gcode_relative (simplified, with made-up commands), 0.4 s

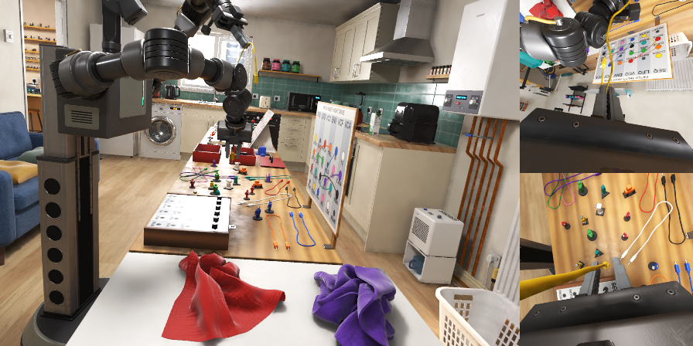R 525 -85 988, -9 49 -87, 98 18 0, 24. L 538 -110 1345, 61 -35 -71, 50 87 0, 3. Base. Camera 716 -1257 1215, -8 97 -23, 99 10 10

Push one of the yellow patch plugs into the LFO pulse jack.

T1 G91 G1 X0.1 Y-0.3 Z-0.2 A0.0 B0.0 C0.0 S0.2
T2 G91 G1 X0.0 Y0.0 Z0.0 A0.0 B0.0 C0.0 S0.0
